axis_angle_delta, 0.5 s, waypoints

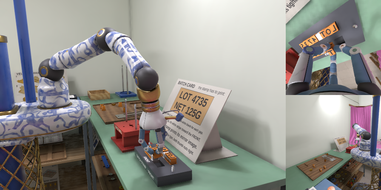R 389 -487 81, 13 4 -99, -85 -50 -13, 15, tips 0 -18 146, 8 5 142, -16 9 146. Base. Camera 102 -1217 422, 31 93 -18, 95 -32 -3

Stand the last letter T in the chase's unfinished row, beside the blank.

position: -0.2 0.1 -1.8; rotation: -0.70 -0.26 0.66 0.3; gripper: 0.0; thumb: 0.0 0.8 -0.4; index: -0.1 -0.1 0.0; middle: 0.8 -1.1 -0.5
base: 0.0 0.0 0.0
